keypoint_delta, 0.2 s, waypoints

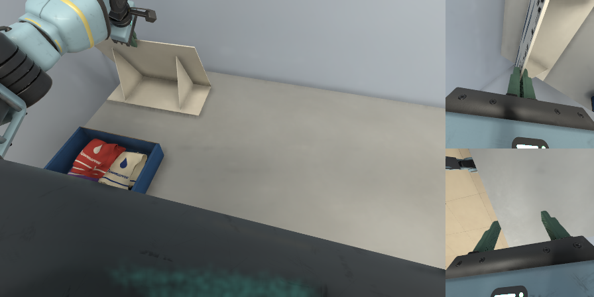R 416 245 188, 1 100 1, 24 -1 97, 81. L -299 359 688, -13 85 52, -20 49 -85, 3. Base. Head 14 55. Camera 616, 0 82 57, 100 0 0

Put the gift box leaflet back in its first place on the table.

R500500500501499499500500499 L507472496500496506499500498 B500500500 E502499
